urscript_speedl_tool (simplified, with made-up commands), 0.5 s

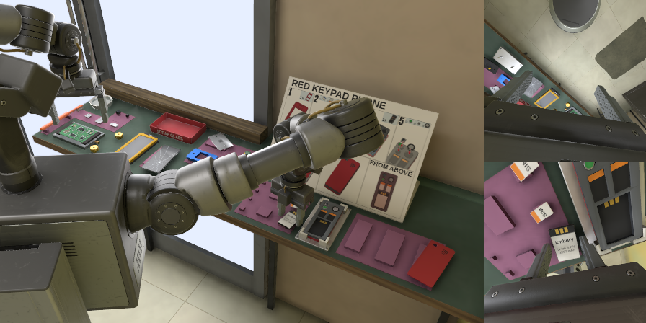R 122 915 928, 0 100 0, 75 0 -66, 50. L -410 610 970, 0 100 0, -100 0 -6, 110. Base. Camera 941, -1 61 79, 100 1 0

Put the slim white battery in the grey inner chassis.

right: speedl(in_tool([0.000, 0.002, -0.015, 0.00, 0.00, -0.01]), a=5)
right: rq_move(164)
left: speedl(in_tool([0.000, 0.000, 0.000, 0.00, 0.00, 0.00]), a=5)
left: rq_move(0)
set_base([0.000, 0.000, 0.000])
